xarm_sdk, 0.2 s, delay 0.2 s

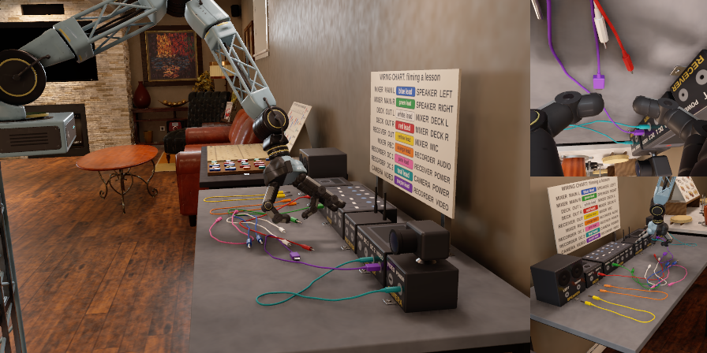R 736 -204 85, 10 -43 -90, 99 -2 12, 32, tips 0 -29 158, 30 124 157, 0 26 160, -30 123 158. Camera 284 -1398 469, 29 94 -20, 95 -30 -3
arm.set_servo_cartesian([735.6, -204.4, 85.2, 172.3, 25.0, 85.7])
arm.set_gripper_position(176)
arm.move_thumb(0.0, -28.6, 157.7)
arm.move_index(30.3, 124.5, 157.1)
arm.move_middle(0.0, 26.3, 160.1)
arm.move_ring(-30.3, 123.2, 158.4)

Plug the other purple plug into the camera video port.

arm.set_servo_cartesian([721.1, -237.4, 53.9, 172.3, 24.8, 80.3])
arm.set_gripper_position(174)
arm.move_thumb(0.0, -28.5, 157.8)
arm.move_index(30.3, 124.5, 157.0)
arm.move_middle(0.0, 26.4, 160.2)
arm.move_ring(-30.3, 124.7, 157.3)
